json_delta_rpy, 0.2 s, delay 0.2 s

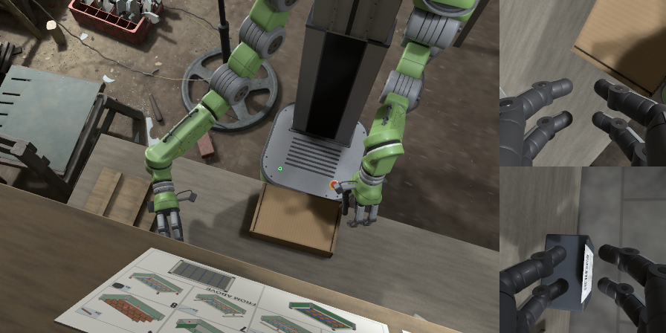R 733 -290 81, 85 50 -18, 15 10 98, 30, tips 19 -23 146, 18 23 147, -18 23 146, -18 -23 146. L 525 162 181, 40 0 -92, -79 -50 -35, 19, tips 18 18 147, 18 -17 146, -18 -18 146, -18 18 147. Base. Camera 948 32 1400, -36 -14 -92, -32 95 -2

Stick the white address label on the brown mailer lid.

{"right": {"position": {"x": 21.4, "y": 6.2, "z": -1.8}, "rotation": {"roll": 0.4, "pitch": -0.7, "yaw": 0.0}, "grip": 0.15, "thumb": {"thumb_x": 0.0, "thumb_y": 4.1, "thumb_z": 0.0}, "index": {"index_x": 0.0, "index_y": -4.5, "index_z": 0.0}, "middle": {"middle_x": 0.0, "middle_y": -4.0, "middle_z": 0.0}, "ring": {"ring_x": 0.0, "ring_y": 3.1, "ring_z": 0.0}}, "left": {"position": {"x": -0.3, "y": 0.1, "z": 0.1}, "grip": 0.16}}
